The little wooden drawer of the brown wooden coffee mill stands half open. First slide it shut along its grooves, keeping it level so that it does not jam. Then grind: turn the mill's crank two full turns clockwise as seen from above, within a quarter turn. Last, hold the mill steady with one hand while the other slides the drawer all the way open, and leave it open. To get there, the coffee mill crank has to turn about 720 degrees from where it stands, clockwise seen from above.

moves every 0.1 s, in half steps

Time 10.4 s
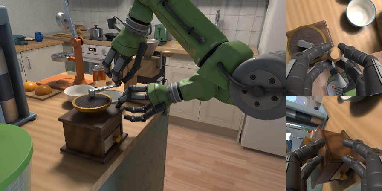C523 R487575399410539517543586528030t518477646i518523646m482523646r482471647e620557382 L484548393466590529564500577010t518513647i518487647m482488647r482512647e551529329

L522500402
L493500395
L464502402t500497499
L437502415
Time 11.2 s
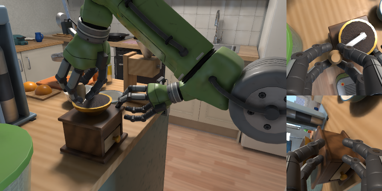C523 R487575399410539518543586528030t518477646i518523646m482523646r482471647e620557382 L461548365467590528564500577007t518511646i518488646m482488647r482512647e543529315

L404500547
L421500573
L446500594t500499500
L472500607r500499500
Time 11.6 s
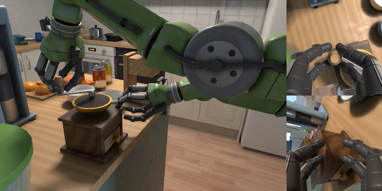C523 R487575399410539518543586528030t518477646i518523646m482523646r482471647e620557382 L446548381468591527564500577005t518510646i518488646m482487647r482513647e529518325

L502500610t500502501
L533500606m500502499
R508538501 L562502593m500504498
L584502573
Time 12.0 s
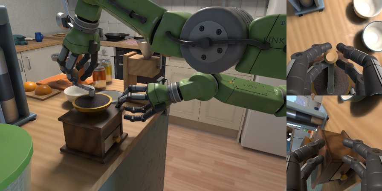C523 R487575399410539517543586528030t518477646i518523646m482523646r482471647e620557382 L454548401466590528564500577008t518511646i518487647m482485647r482512647e530513336

L599502547i500501500m500505498
L609500514m500505498
L607500483i500502499m500502499
L596502455m500500501
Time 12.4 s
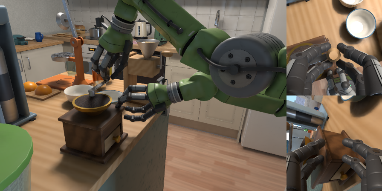C523 R487575399410539517543586528030t518477646i518523646m482523646r482471647e620557382 L476548402466590528564500577010t518512647i518486647m482490645r482512647e544523335

L578502431i500503499m500498501
L555502411i500503499
L527502399
L498502394
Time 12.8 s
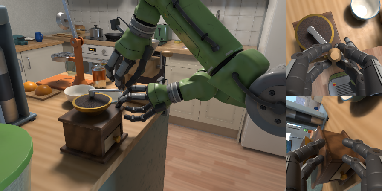C523 R487575399410539518543586528030t518477646i518523646m482523646r482471647e620557382 L486548383466589529564500577009t519513647i518488647m482488646r482512647e555532322

L468502398
L441502412i500502499
L419502432t500497499i500501499
L401502455i500499500
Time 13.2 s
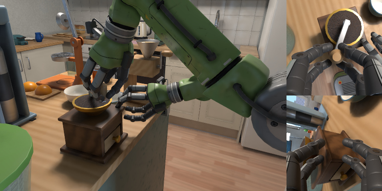C523 R487575399410539518543586528030t518477646i518523646m482523646r482471647e620557382 L473548366467590528564500577007t519513647i518490646m482488646r482511646e551532314

L393500486t500497499r500501500
L393500517
L402500543
L418500570
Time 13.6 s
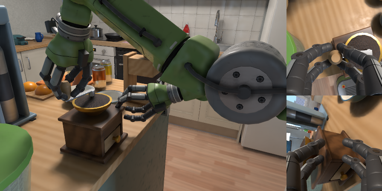C523 R487575399410539518543586528030t518477646i518523646m482523646r482471647e620557382 L452548370468590528564500577007t519511646i518488646m482488646r482512646e536524318

L440500591t500501500
L468500604
L498500609
L529502607
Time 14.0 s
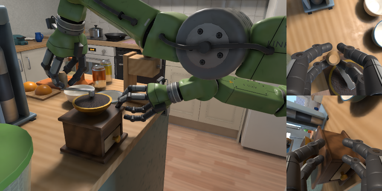C523 R487575399410539518543586528030t518477646i518523646m482523646r482471647e620557382 L446548391467590527564500577007t519512646i518488646m482485647r482513647e528513330

L558502594m500503499
L582502574m500504499
L592500550m500505499
L592502521m500505499
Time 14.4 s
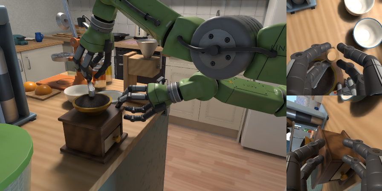C523 R487575399410539517543586528030t518477646i518523646m482523646r482471647e620557382 L463548405466590528564500577010t519512646i518486647m482488647r482513646e536516338

L577500500m500504499
L555502488i500503499m500501500
L535502488m500499500
hold
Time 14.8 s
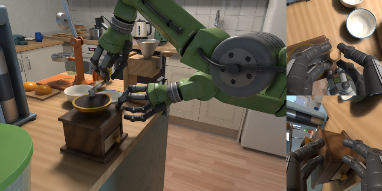C523 R487575399410539518543586528030t518477646i518523646m482523646r482471647e620557382 L474548403466590528564500577010t519513647i518487647m482489646r482513646e544522335

Li500503499m500498500
hold
Lt500499500i500503499
L500500500
Li500503499
L502500500
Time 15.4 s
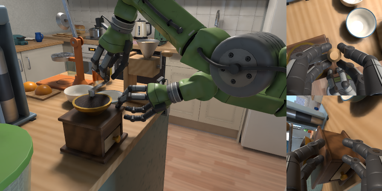C523 R487575399410539518543586528030t518477646i518523646m482523646r482471647e620557382 L474548403466590528564500577009t519513647i518487647m482488646r482513646e544522335

hold
Lt500498500
L500500500
hold
L500498500t499501499i500502499m500498500r500501500
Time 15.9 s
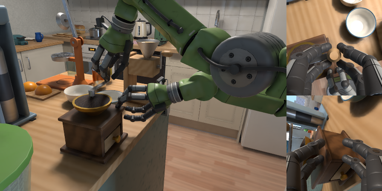C523 R487575399410539518543586528030t518477646i518523646m482523646r482471647e620557382 L474548403466590528564500577008t519512647i518487647m482488646r482513646e544522335

L500488500t499508499i500495499m500492500r500507500
L500474500t499513499i500490499m500489500r500510500
L500458498t500511499i500489499r500509500
L501452496502498500500t501505500i500492500
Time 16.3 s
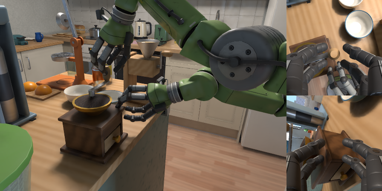C523 R487575399410539518543586528030t518477646i518523646m482523646r482471647e620557382 L474542403466590528564500577029t518524646i518479646m482478646r482521647e543520336

L506468479502494502500i500497500
L514494460502490502500i500500501
L522520437502490500500i500500501
L529538420502490500500t500499500
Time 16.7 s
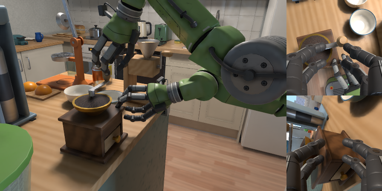C523 R487575399410539517543586528030t518477646i518523646m482523646r482471647e620557382 L478541393463589528559499581031t519524646i518477647m482477646r482523647e547523330

L533554413502488502500
L536564417502488502500
L534574425502488502500
L533582435502490500500
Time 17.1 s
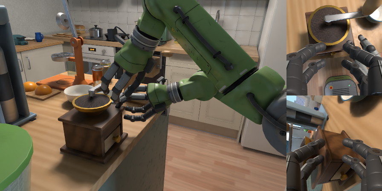C523 R487575399410539518543586528030t518477646i518523646m482523646r482471647e620557382 L486555376459587527552498585030t519523646i518477647m482477646r482523647e559537316

L530594451502488500500
L526600468504486503500
L520602493504486503500
L511600516506486503500
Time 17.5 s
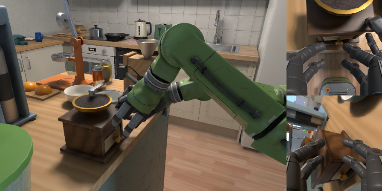C523 R487575399410539518543586528030t518477646i518523646m482523646r482471647e620557382 L491576371455586525543497590030t519523646i518477647m482477646r482523647e570549306

L500584531506486503500
L492564533506486503500
L487546526504492503500
L485534515
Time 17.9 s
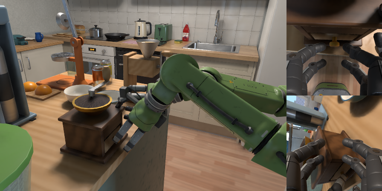C523 R487575399410539518543586528030t518477646i518523646m482523646r482471647e620557382 L489588376451584524536495593030t519523646i518477647m482477646r482523647e572553307

L486524508
L487522504500500500500
L491512504
hold
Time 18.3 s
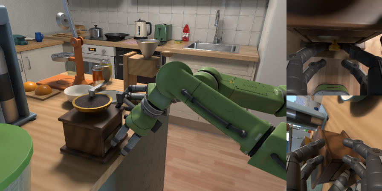C523 R487575399410539518543586528030t518477646i518523646m482523646r482471647e620557382 L487592377451584524536495593030t519523646i518477647m482477646r482523647e570553308

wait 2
Lt500496500i500505500m500505500r500495500
hold
Lt500496500i500505500r500495500
Lt500496500i500506500m500505500r500495500
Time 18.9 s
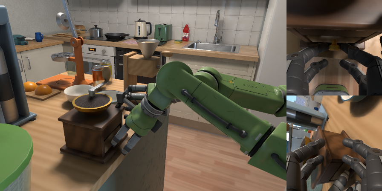C523 R487575399410539518543586528030t518477646i518523646m482523646r482471647e620557382 L487592377451584524536495593022t519519646i518481647m482481646r482519647e570553308

Lt500496500i500506500m500505500r500495500
Lt500496500i500501499r500495500
Lt500501500i500500499m500505500r500495500
Lm500505500r500495500
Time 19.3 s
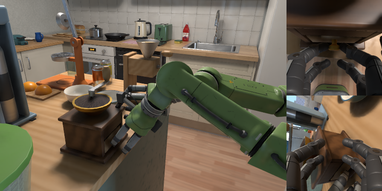C523 R487575399410539518543586528030t518477646i518523646m482523646r482471647e620557382 L487592377451584524536495593019t519517647i518482647m482486646r482513647e571553308

Lm500505500r500495500
Lm500505500r500495500
Lm500505500r500495500
Lm500505500r500495500
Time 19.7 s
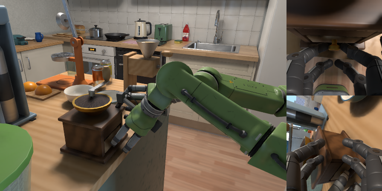C523 R487575399410539518543586528030t518477646i518523646m482523646r482471647e620557382 L487592377451584524536495593021t519518647i518481647m482491647r482508647e570553308

Lt500497499i500505498m500504498r500496498
Lt500487495i500519492m500517491r500483490
Lt500478490i500531484m500529481r500471481
Lt500476488i500535481m500533478r500467477
L502502500t500476488i500535481
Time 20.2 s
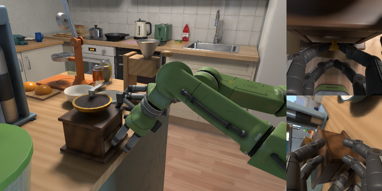C523 R487575399410539518543586528030t518477646i518523646m482523646r482471647e620557382 L487592377451584524536495593015t519515646i518484646m482495645r482504645e570553308

L509502498
L520502493
L535502486
L546502482
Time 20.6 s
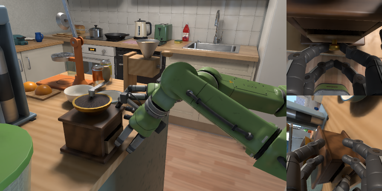C523 R487575399410539518543586528030t518477646i518523646m482523646r482471647e620557382 L491592376451584524536495593015t519515646i518484646m482495645r482504645e573554305

L550502481
L550502481
L548502481
L542502483
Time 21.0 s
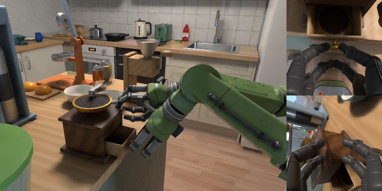C523 R487575399410539518543586528030t518477646i518523646m482523646r482471647e620557382 L501592371451583524536495593015t519515646i518484646m482495645r482504645e580555299

L533502488
L522502492
L513502496
L509502498
